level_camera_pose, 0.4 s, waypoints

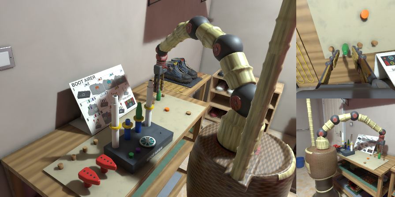R 115 645 1423, 0 100 -2, -62 -1 -78, 46. Camera 741, 3 45 89, 100 -6 0
R529661606500600498438499422046

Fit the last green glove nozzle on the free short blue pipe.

R529673606500600498438499422046
